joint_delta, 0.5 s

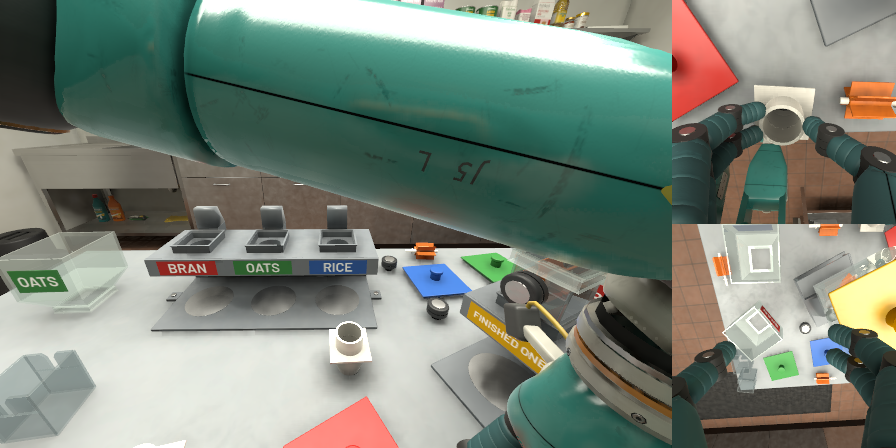R joints 97 86 -72 95 107 -99 -56, 439 -370 372, -1 0 -100, 2 100 0, 78, tips 0 -50 146, 12 45 147, -12 45 147. L joints 89 4 -88 90 -103 78 12, 278 -145 78, 2 1 -100, -7 -100 -1, 32, tips 0 25 145, 12 -23 146, -12 -25 146. Torso joints 486. Base. Head 0 23. Camera 201 0 340, 92 0 -39, 0 -100 0

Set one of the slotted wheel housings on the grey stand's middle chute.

R396469441347445620340495t500505500i500500500m500500500 L542586557554558541470485t500484495i500511497m500514496 T501
